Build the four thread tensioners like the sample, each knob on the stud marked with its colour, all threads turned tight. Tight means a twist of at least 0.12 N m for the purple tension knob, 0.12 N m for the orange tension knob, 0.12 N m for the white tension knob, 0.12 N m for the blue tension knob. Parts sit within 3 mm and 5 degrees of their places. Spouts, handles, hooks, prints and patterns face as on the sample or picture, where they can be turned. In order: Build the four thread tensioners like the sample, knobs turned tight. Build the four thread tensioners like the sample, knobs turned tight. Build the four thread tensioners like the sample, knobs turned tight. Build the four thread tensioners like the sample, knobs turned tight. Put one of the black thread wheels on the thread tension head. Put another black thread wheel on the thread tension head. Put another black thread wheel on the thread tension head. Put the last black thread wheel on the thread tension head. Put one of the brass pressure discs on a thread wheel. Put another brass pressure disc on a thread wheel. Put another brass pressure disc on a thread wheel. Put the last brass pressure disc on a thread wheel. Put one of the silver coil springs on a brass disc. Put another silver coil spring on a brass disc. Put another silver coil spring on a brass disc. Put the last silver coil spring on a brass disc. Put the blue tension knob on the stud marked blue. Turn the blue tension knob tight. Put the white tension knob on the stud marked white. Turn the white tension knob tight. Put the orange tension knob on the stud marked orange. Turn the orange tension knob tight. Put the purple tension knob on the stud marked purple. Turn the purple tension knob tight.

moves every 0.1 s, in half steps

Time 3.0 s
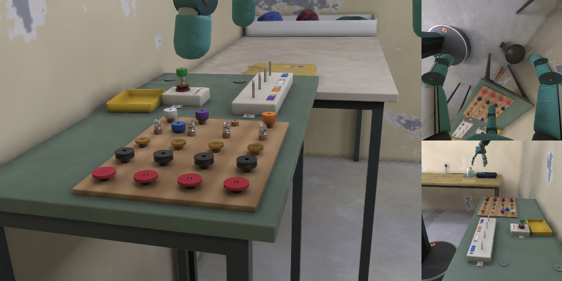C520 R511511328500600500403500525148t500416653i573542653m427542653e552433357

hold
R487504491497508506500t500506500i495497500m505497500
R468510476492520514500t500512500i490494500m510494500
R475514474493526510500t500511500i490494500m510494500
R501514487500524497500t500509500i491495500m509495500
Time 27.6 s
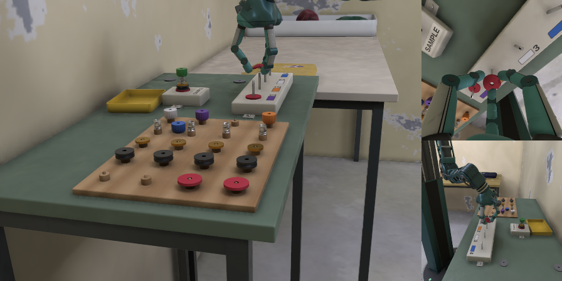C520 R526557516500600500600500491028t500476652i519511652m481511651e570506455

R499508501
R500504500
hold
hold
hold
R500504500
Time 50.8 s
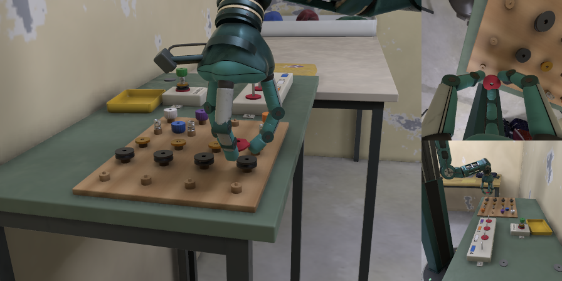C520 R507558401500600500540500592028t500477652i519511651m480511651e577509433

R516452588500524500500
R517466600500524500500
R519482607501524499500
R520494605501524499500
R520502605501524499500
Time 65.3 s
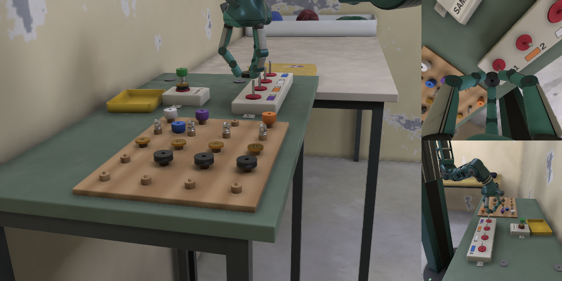C520 R519553495499600500600501496027t500479653i519511652m481511652e574509441

R519506526501512499500
R511508515501510499500
R505506507
R501504501
hold
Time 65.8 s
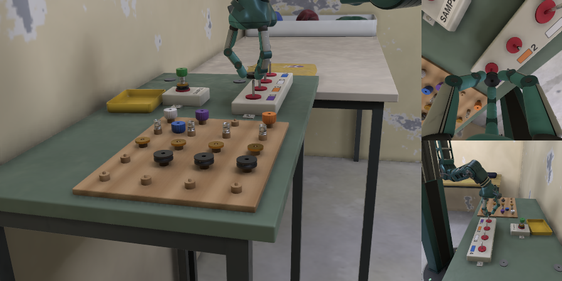C520 R521555498500600500600500490027t500479653i519511652m481511652e574509442

hold
hold
R499502499500502500500
R499504499
R499508499
R500508500
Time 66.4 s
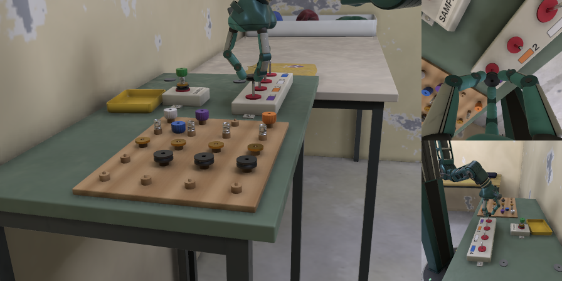C520 R521556498500600500599500489027t500479653i519511652m481511652e574509442

R500510500
R500514500
R500520500
R500524500
R500524500
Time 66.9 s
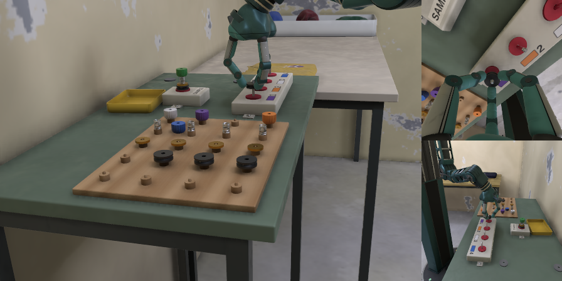C520 R521561498500600500599500489027t500479653i519511652m481511652e574509441

R500524500
R500520500
R500514500t500502499i497498499m503498499
R500508500t500501500i499499500m501499500
Rt500499500i501500500m499500500
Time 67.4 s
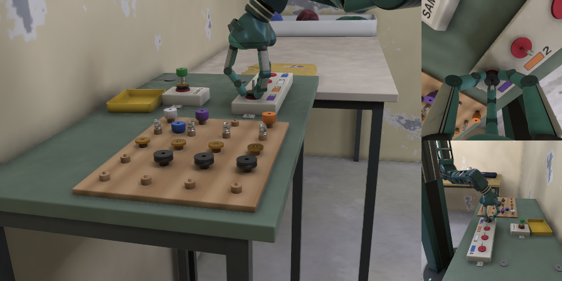C520 R521565498500600500599500489027t500479653i519511653m481511652e575509441

Rt500499500i501501500m499501500
Rt500498500i502501500m498501500
Rt500497500i502501500m498501500
Rt500495500i503502500m497502500
hold
